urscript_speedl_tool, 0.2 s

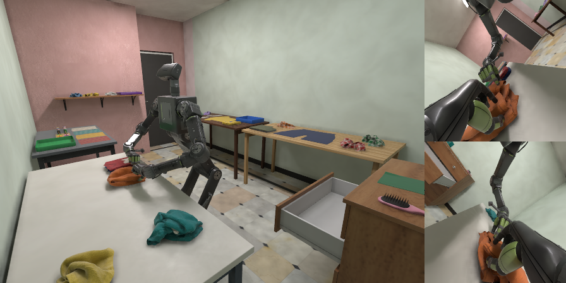R -525 544 1297, 16 79 -59, 62 -55 -56, 17, tips 15 25 124, 15 69 125, 7 43 74, -10 40 66, -22 39 59. L -474 555 1193, -52 79 33, 36 55 -75, 17, tips 15 -24 124, 15 -69 126, 6 -44 74, -10 -40 66, -21 -39 60. Base. Camera 1370, -1 27 96, 100 2 0

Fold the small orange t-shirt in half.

speedl(in_tool([0.000, 0.000, 0.000, 0.00, 0.00, 0.00]), a=5) # right
rq_move(232) # right
set_thumb([0.000, 0.016, 0.000]) # right
set_index([0.000, -0.010, 0.000]) # right
set_middle([0.000, 0.000, 0.000]) # right
set_ring([0.000, 0.000, 0.000]) # right
set_little([0.000, 0.000, 0.000]) # right
speedl(in_tool([0.000, 0.000, 0.000, 0.00, 0.00, 0.00]), a=5) # left
rq_move(232) # left
set_thumb([-0.003, -0.012, 0.000]) # left
set_index([0.001, 0.018, -0.002]) # left
set_middle([0.000, 0.000, 0.000]) # left
set_ring([0.000, 0.000, 0.000]) # left
set_little([0.000, 0.000, 0.000]) # left
set_base([0.000, 0.000, 0.00])
